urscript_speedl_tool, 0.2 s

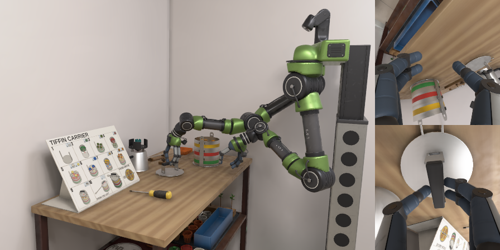R -84 460 1678, -15 98 -14, 68 0 -73, 21, tips 0 -19 146, 12 18 147, -12 19 146. L 203 432 1571, -39 87 30, -90 -30 -31, 50, tips 0 34 145, 12 -34 147, -12 -33 146. Base. Camera 1342, 0 15 99, 100 -2 0

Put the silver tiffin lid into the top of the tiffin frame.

speedl(in_tool([0.000, 0.000, 0.000, 0.00, 0.00, 0.00]), a=5) # right
rq_move(221) # right
set_thumb([0.000, 0.000, 0.000]) # right
set_index([0.000, -0.002, -0.003]) # right
set_middle([0.000, -0.011, 0.001]) # right
speedl(in_tool([0.000, 0.000, 0.000, 0.00, 0.00, 0.00]), a=5) # left
rq_move(153) # left
set_thumb([0.000, 0.000, 0.000]) # left
set_index([0.000, 0.000, 0.000]) # left
set_middle([0.000, 0.000, 0.000]) # left
set_base([0.000, 0.000, 0.00])
